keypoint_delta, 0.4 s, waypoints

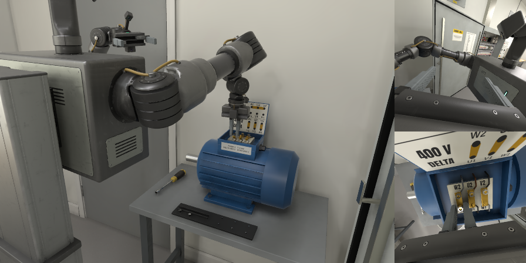R 169 398 1111, 0 100 0, 93 0 -38, 15. L -208 28 1011, 53 7 -85, -85 6 -52, 110. Base. Camera 701, 1 33 94, 100 -2 0

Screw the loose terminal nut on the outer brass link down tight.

R501500500504500480494500521 L500500500 B500500500
